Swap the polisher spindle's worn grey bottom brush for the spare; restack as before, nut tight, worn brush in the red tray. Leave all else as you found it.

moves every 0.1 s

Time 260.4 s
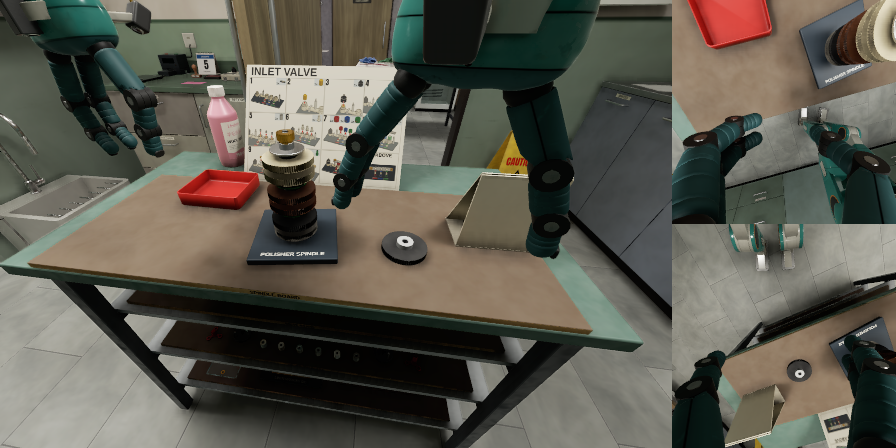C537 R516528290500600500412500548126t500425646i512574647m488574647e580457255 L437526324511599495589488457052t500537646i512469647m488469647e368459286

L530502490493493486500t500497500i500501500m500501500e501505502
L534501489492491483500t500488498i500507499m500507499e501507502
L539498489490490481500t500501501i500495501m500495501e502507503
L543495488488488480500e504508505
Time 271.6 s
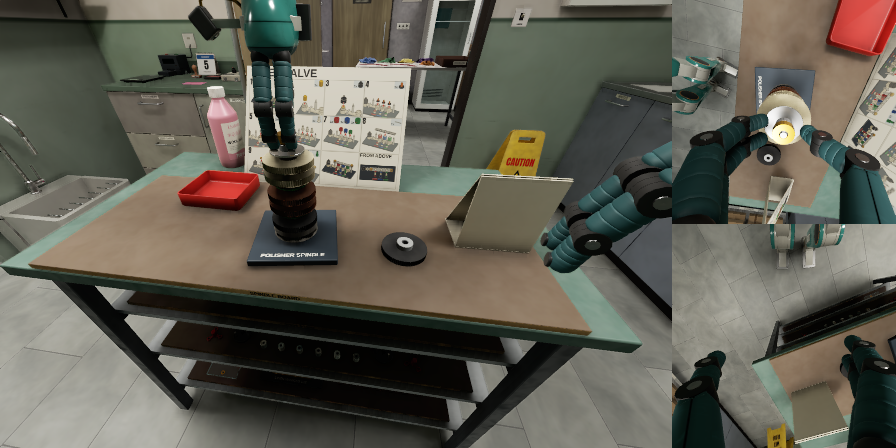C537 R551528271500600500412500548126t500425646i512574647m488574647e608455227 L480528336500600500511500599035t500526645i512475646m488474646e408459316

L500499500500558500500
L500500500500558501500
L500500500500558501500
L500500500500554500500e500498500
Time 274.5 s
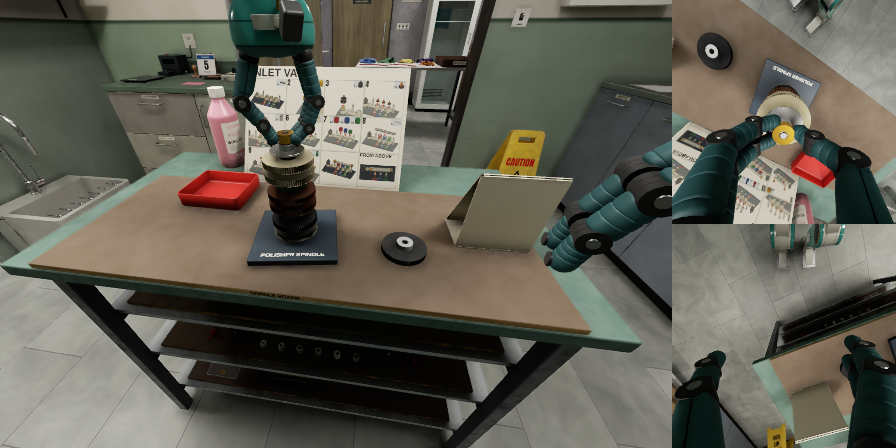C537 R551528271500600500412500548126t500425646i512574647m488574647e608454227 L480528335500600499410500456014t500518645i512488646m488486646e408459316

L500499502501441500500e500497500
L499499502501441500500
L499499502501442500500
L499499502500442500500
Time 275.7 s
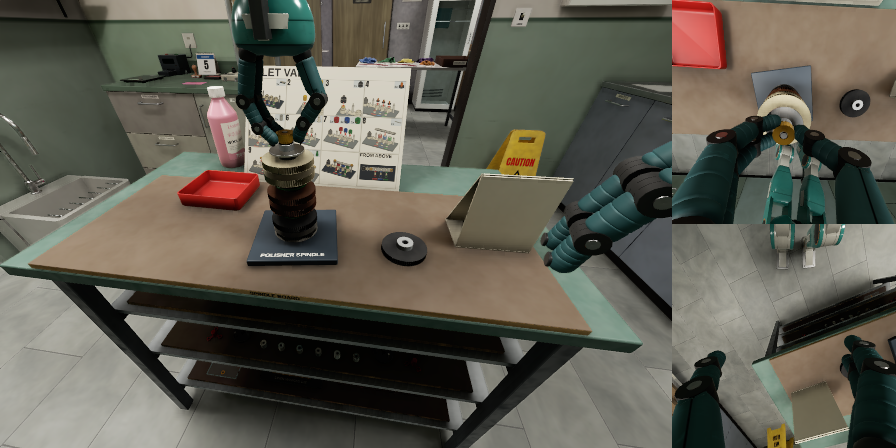C537 R551528271500600499412500548126t500425646i512574647m488574647e608455227 L480527336500600499599500489014t500518645i512489646m488486647e408458316

Lt500488495i500507497m500511496
L500499499500498500500t500487495i500508497
Lt500485494i500510496m500513495
R500500500 Lt500483493i500511495m500515494
Lt500487495i500509497m500512496
L500499499500501500500t500496499i500503499m500504499
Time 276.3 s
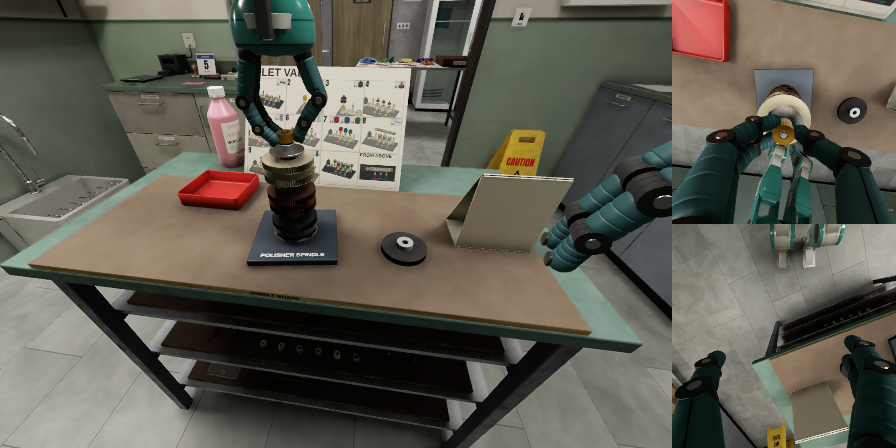C537 R551528271500600499412500548126t500425646i512574647m488574647e608455227 L480527336500600500600500494014t500518645i512488646m488485647e408458316

L500499499500502500500t500501500i500499500m500499500
L500499499500505500500t500502500i500498500m500498500
L500500499500511500500t500503500i500497500m500497500
L500500499500530500500t500504500i500496500m500496500
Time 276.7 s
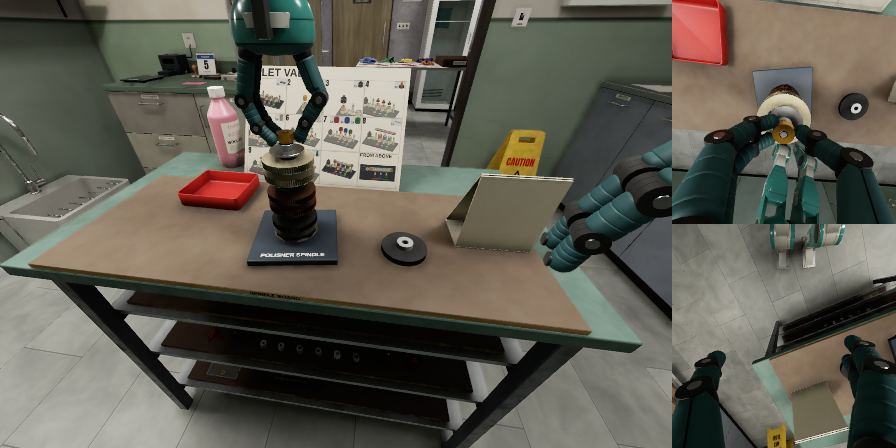C537 R551528271500600499412500548126t500425646i512574647m488574647e608455227 L480527336501600500599499485019t500521645i512486646m488483647e408458316

L500500500500548501500t500508500i500488500m500490500e501498500
L500500500500556501500t500506500i500488499m500492499
L500500500500558500500t500502500i500492500m500495499
L500501500499559500500i500497500
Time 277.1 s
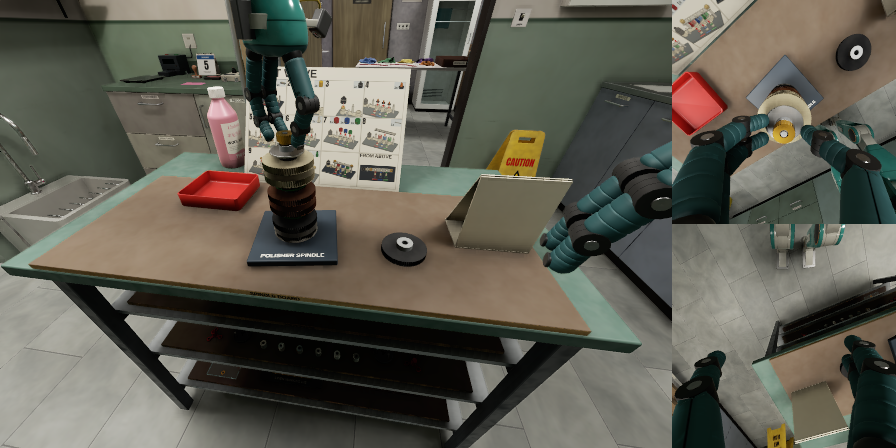C537 R551528271500600499412500548126t500425646i512574647m488574647e608455227 L480528336500600500559500419035t500527645i512475646m488475646e408458316

L500500500499559500500t500499500e500499500
L500500500500558500500
L500499500500558500500
L500500500500558500500
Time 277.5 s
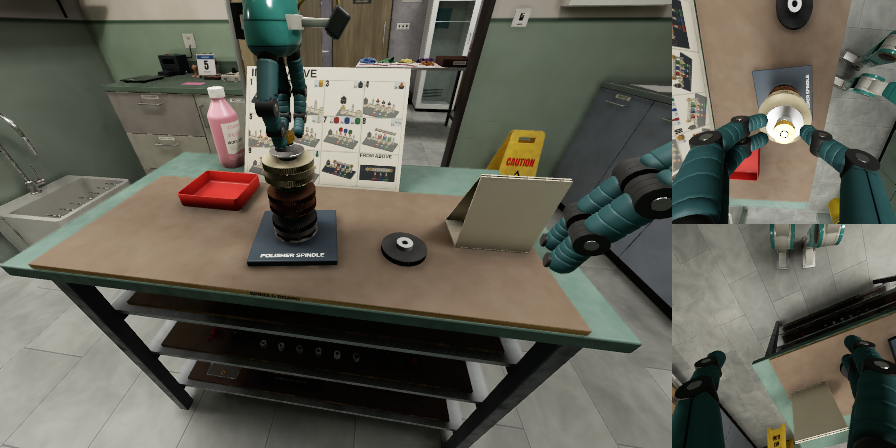C537 R551528271500600499412500548126t500425646i512574647m488574647e608455227 L480527336500600500475500403034t500526645i512474646m488475646e408458316

L500500500500559500500
L500500500500559500500e501498501
L500500500500558501500
L500500500499558501500
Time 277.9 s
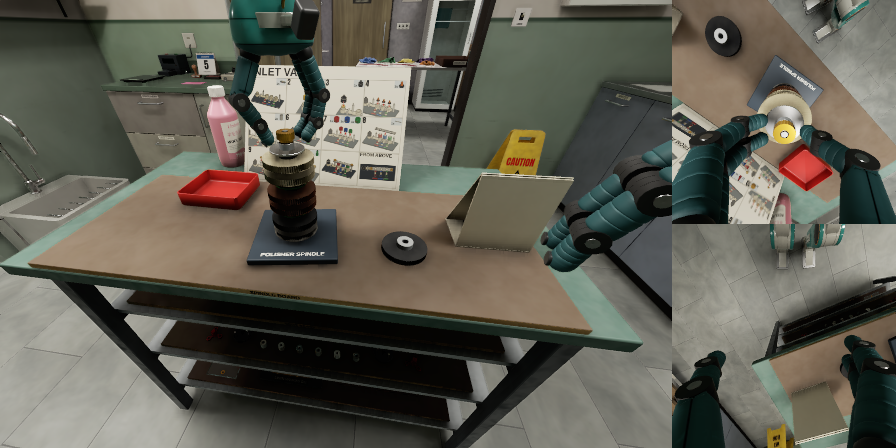C537 R551528271500600499412500548126t500425646i512574647m488574647e608455227 L480527336500600500409500459034t500526645i512474646m488475646e408458316

L500499501499558500500
L500500500500558500500e500499499
L500500500500558500500
L501499500500558500500
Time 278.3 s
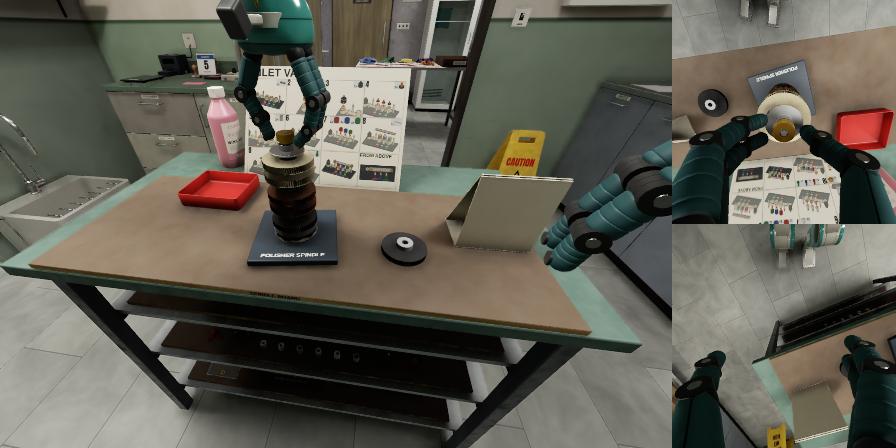C537 R551528271500600500412500548126t500425646i512574647m488574647e608454227 L480527336500600500410500544034t500526645i512474646m488475646e408459316

L500502500499559501500
L500500500500559500500e500499500
L500500500500558500500
L500499500500558500500
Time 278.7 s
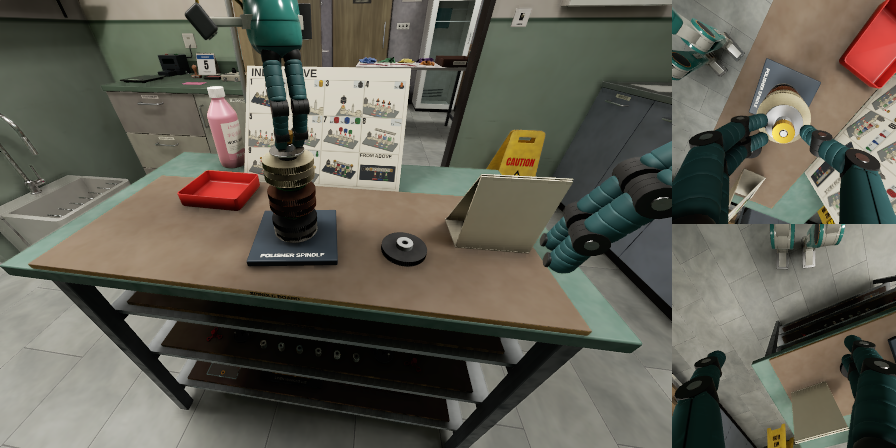C537 R551528271500600499412500548126t500425646i512574647m488574647e608455227 L480528336500600500477500597034t500526645i512474646m488475646e408459316

L500500500500559500500
L500500500500558501500e500499500
L500500500500558501500
L500500500499558500500
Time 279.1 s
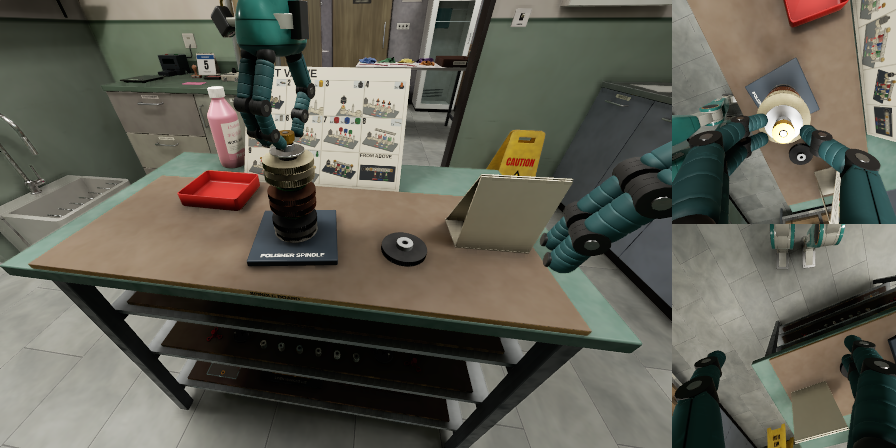C537 R551528271500600500412500548126t500425646i512574647m488574647e608455227 L480527336500600500561500579034t500526645i512474646m488475646e408459316

L500500500499555500500
L500500500500534500500
hold
hold
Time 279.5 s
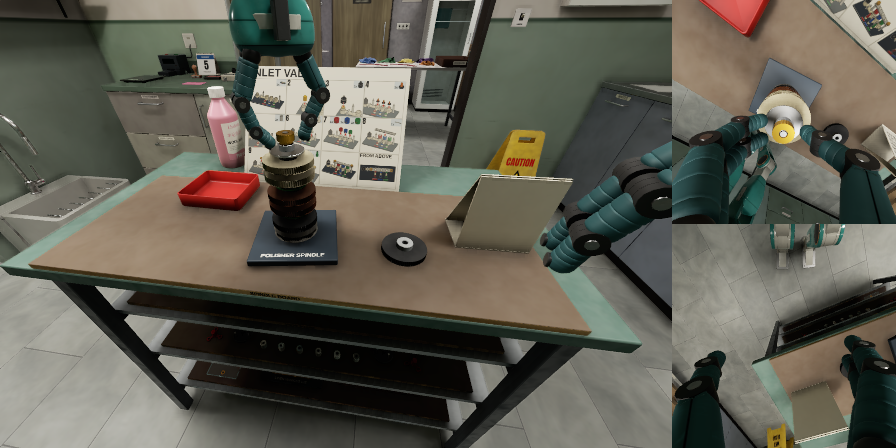C537 R551528271500600499412500548126t500425646i512574647m488574647e608455227 L480528336500600500592500538034t500526645i512474646m488475646e408460316

L500500500500500500500
hold
Lt500496500i500504500m500503500
Lm500504500
L500500500500499500500t500496500i500504500
Lt500496500i500504500m500504500
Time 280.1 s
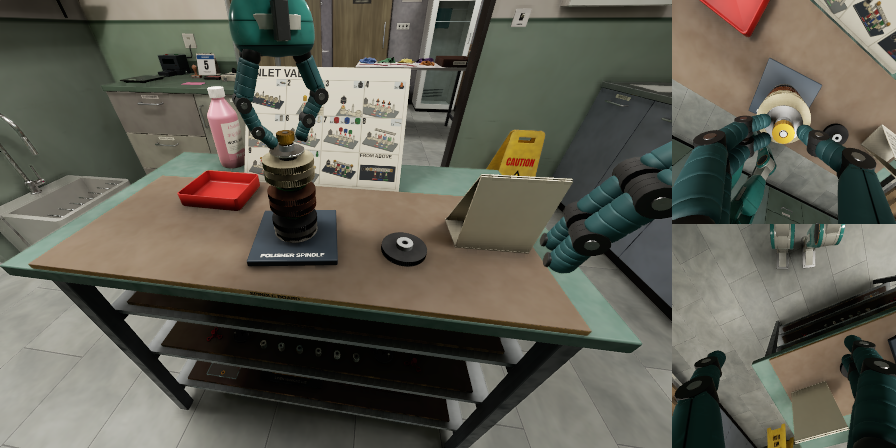C537 R551528271500600499412500548126t500425646i512574647m488574647e608455227 L480528336500600500592500539027t500522645i512478646m488478646e408460316

L500500500500498500500t500496500i500504500m500504500
L500500500500494500500t500496500i500504500m500504500e500496500
L500500500500487500500t500496500i500504500m500504500
L500499500500469500500t500501500i500504500m500504500
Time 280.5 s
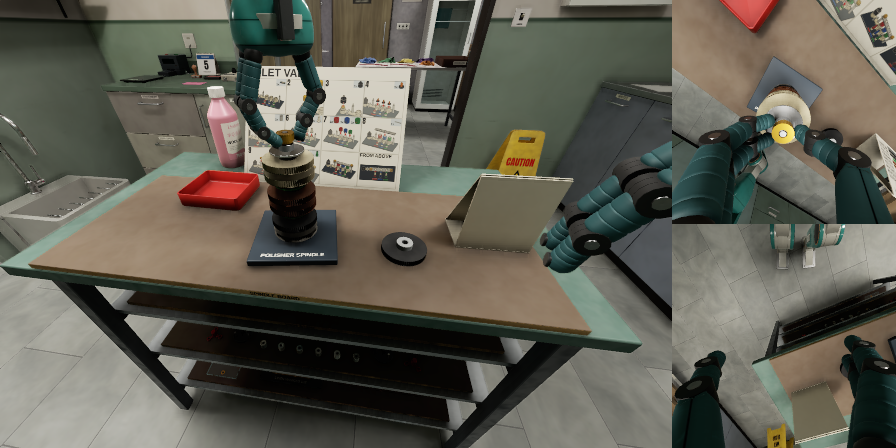C537 R551528271500600499412500548126t500425646i512574647m488574647e608455227 L480527336500600500584500554019t500519646i512482646m488483646e408459316

L500500500500452500500i500504500m500504500
L499500500500444500500i500504500m500504500
L500500500501442500500t500496499i500501500m500501500e500497500
L501500500501442500500t500488496i500506497m500506497
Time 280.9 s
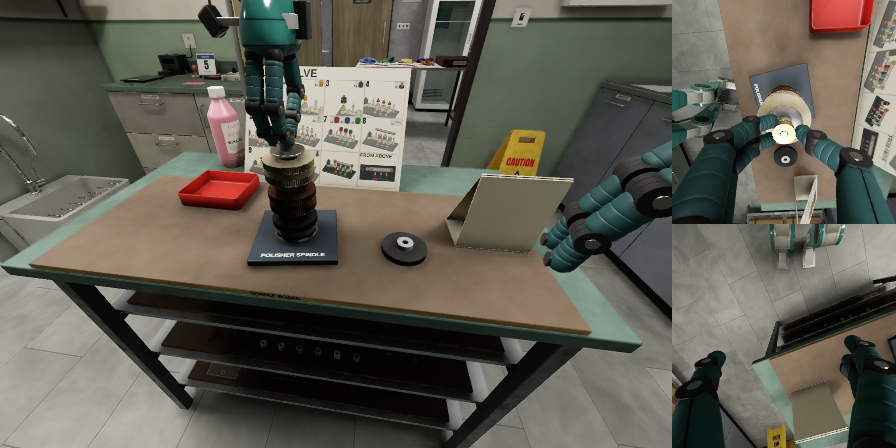C537 R551528271500600499412500548126t500425646i512574647m488574647e608455227 L480527336500600500516500599018t500520645i512485647m488484647e408459316

L501499500500442500500t500482493i500511495m500512495
L500499500500442499500
L500499500501441499500t500488495i500509497m500509497
L500499500500442500500m500508497e501497500
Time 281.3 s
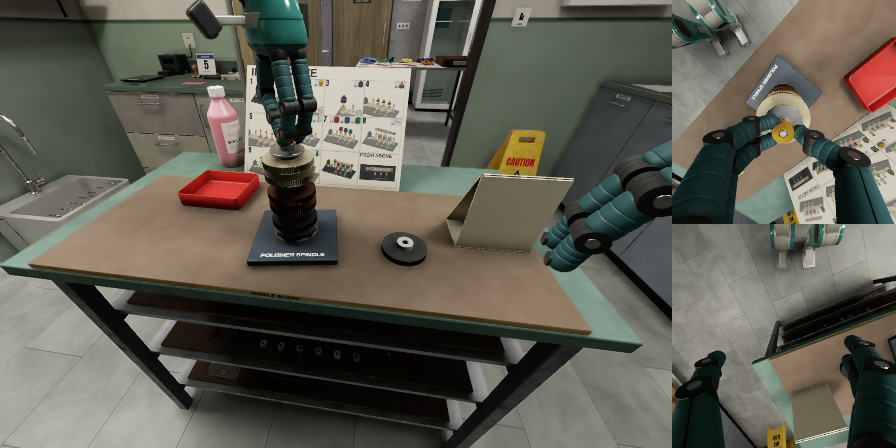C537 R551528271500600500412500548126t500425646i512574647m488574647e608455227 L480527336500600500434500575015t500518645i512486646m488486646e408459316

L501499500500442500500t500487495i500510496m500509496
L501499500500442500500t500486494m500510496
L501499500501442500500t500485494i500511495
L501499500501443500500t500483493i500513495m500511496e500497500
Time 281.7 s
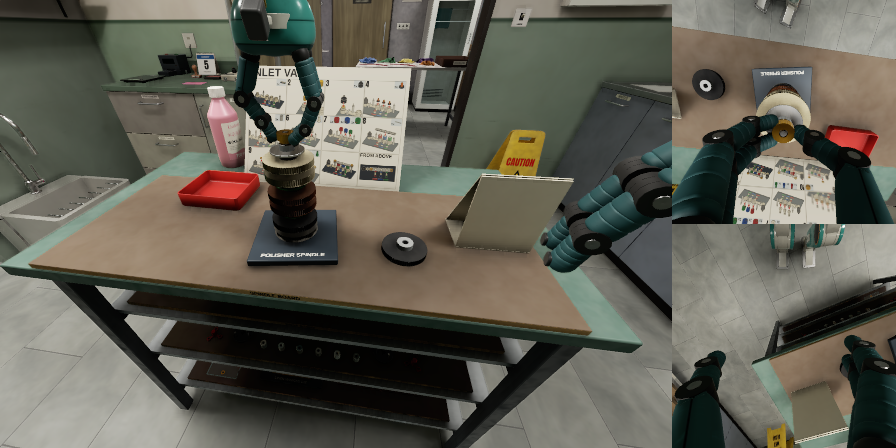C537 R551528271500600499412500548126t500425646i512574647m488574647e608455227 L480527336500600500400500497015t500518645i512486646m488486646e408459316

L501499500500442499500m500512496
L501499500500442499500t500482492
L501499500501442500500
L501499500501442500500e501497500
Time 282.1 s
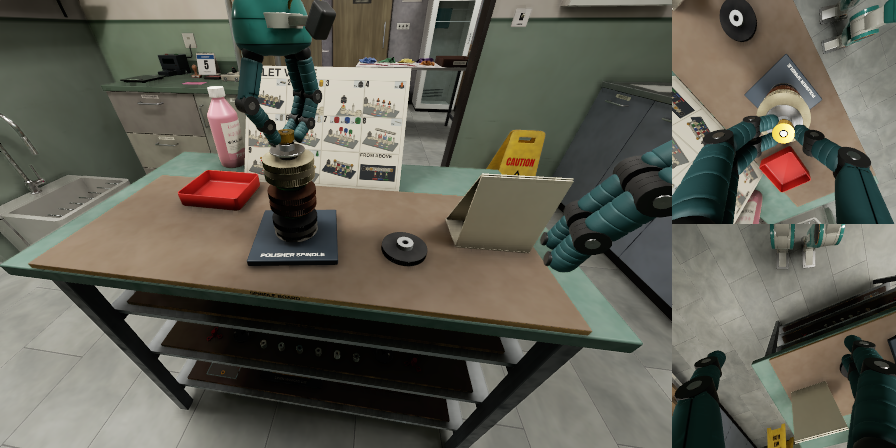C537 R551528271500600500412500548126t500425646i512574647m488574647e608455227 L480527335500600500438500422014t500518645i512486646m488487646e408459316

L501499501500442499500
L501499501500441499500
L501499501500441500500
L500499501501442500500e501497500
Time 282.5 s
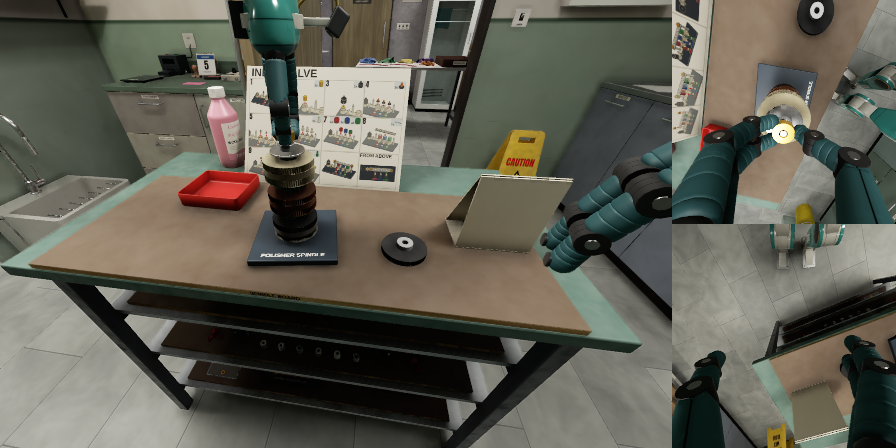C537 R551528271500600499412500548126t500425646i512574647m488574647e608455227 L480527335500600499521499402014t500518645i512486646m488486646e408459316

L500499501501442500500
L500499501500442500500
L500499501500442500500
L500499501501442500500e500497500
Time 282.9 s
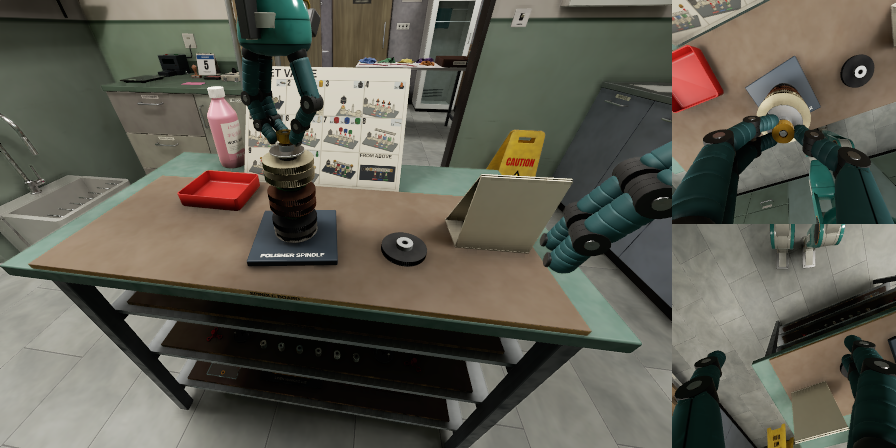C537 R551528271500600499412500548126t500425646i512574647m488574647e608455227 L480527335500600499589500454014t500518645i512486646m488486646e408458316

L500499501501446500500
L500499501500466500500
L500499501500488500500
hold
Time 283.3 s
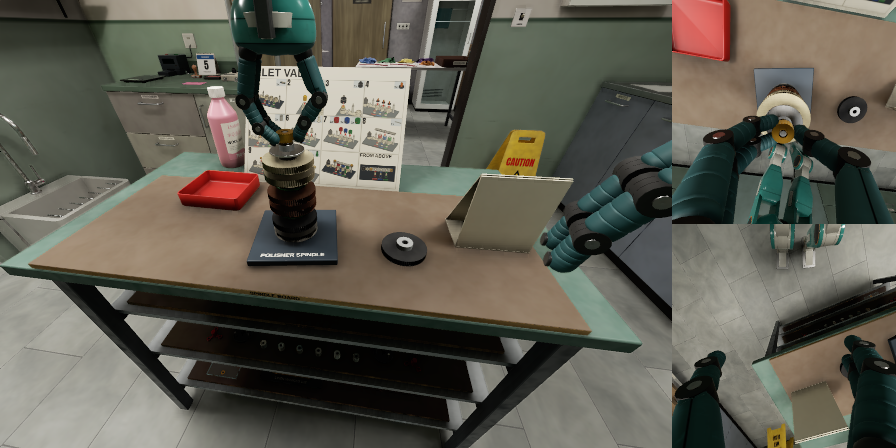C537 R551528271500600500412500548126t500425646i512574647m488574647e608455227 L480527335500600499600500494014t500518645i512486646m488486646e408458316

hold
L499499500500501500500t500487495i500509496m500509496
L500499500500502500500t500495499i500503499m500503499
L500499501500505500500t500501500i500499500m500499500
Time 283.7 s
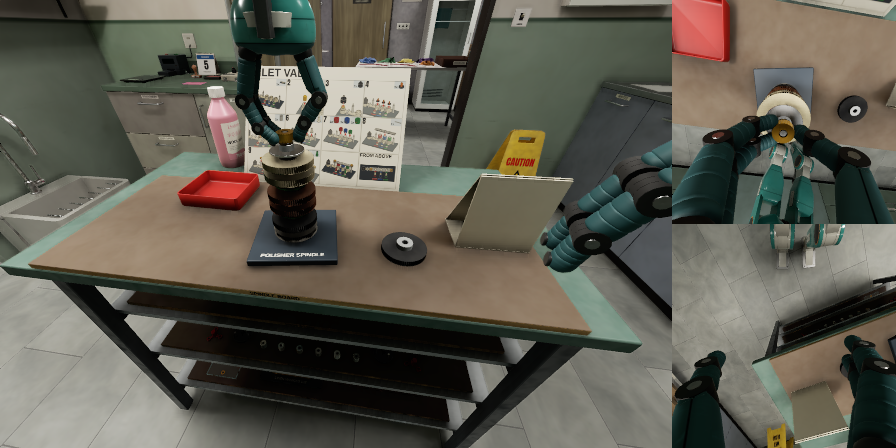C537 R551528271500600500412500548126t500425646i512574647m488574647e608455227 L480527335500600499600500492016t500518645i512485646m488485646e408458316

L500499501500511500500t500502500i500498500m500498500
L500500500500530500500t500503500i500497500m500497500
L500500500500549500500t500504500i500496500m500496500e500499500
L500501500500557500500t500507500i500492500m500490500
